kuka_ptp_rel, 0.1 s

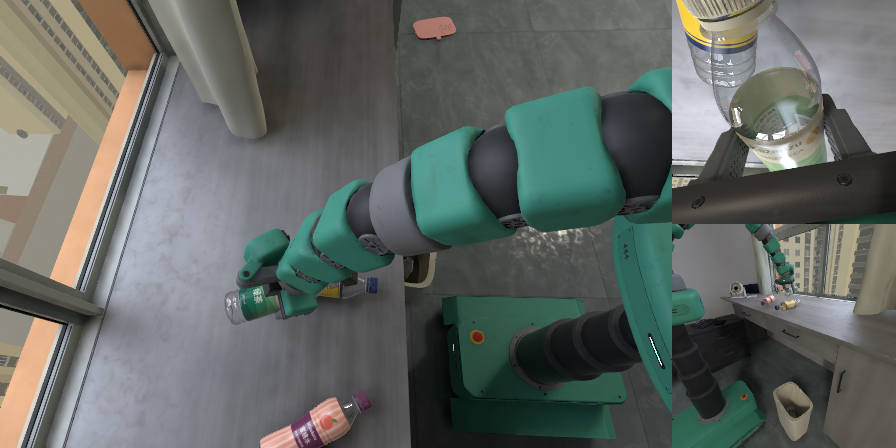R joints 10 18 -8 20 26 7 -36, 742 -9 909, 41 4 -91, -30 95 -10, 58. Torso joints 386. Camera 595 165 1576, 6 -43 -90, -100 -4 -5

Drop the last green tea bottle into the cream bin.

PTP_REL {A1 -1.26, A2 -0.76, A3 2.83, A4 1.50, A5 -0.71, A6 -1.13, A7 -4.16}
GRIP(48.1)
